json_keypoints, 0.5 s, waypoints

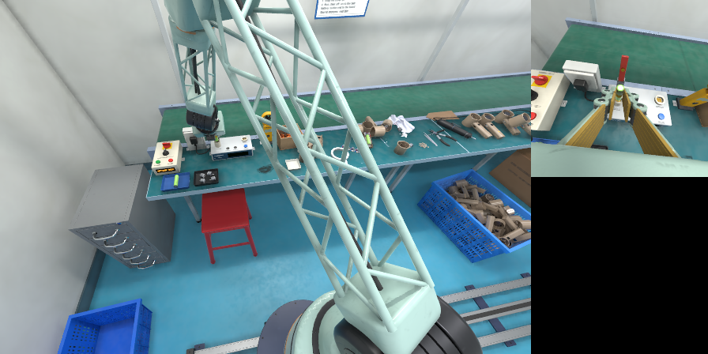R 918 299 154, 67 0 -74, 0 -100 0, 16. Camera 56 197 815, 63 -11 -77, -17 -98 0
{"arm": {"points": [837.6, 298.6, 243.4, 917.9, 317.1, 154.3, 918.0, 280.8, 154.3]}}

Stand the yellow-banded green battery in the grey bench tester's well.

{"arm": {"points": [839.0, 298.4, 231.8, 919.4, 308.9, 142.7, 919.4, 288.7, 142.6]}}
